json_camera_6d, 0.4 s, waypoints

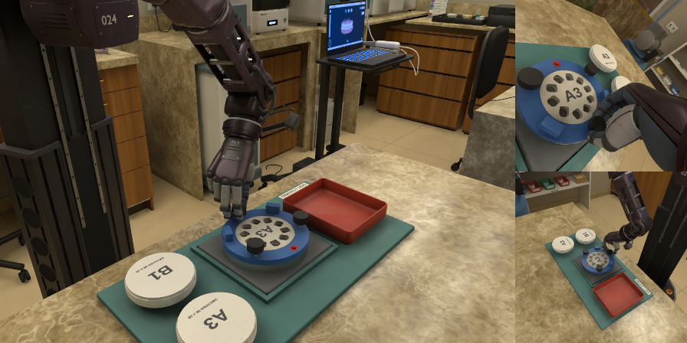R -31 63 682, 1 89 46, -34 44 -83, 18, tips 13 24 104, 20 54 105, 5 55 105, -8 34 55, -18 33 49. Base. Camera 427, 0 -89 -45
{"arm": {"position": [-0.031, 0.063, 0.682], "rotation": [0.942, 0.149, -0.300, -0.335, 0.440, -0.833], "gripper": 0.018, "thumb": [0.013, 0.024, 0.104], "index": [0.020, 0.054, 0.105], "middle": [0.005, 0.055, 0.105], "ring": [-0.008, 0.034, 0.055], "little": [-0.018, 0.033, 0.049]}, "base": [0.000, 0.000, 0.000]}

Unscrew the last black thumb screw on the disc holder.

{"arm": {"position": [-0.031, 0.063, 0.682], "rotation": [0.992, -0.059, 0.113, 0.127, 0.460, -0.879], "gripper": 0.000, "thumb": [0.021, 0.071, 0.071], "index": [0.016, 0.028, 0.093], "middle": [0.003, 0.029, 0.090], "ring": [-0.008, 0.034, 0.052], "little": [-0.017, 0.033, 0.046]}, "base": [0.000, 0.000, 0.000]}
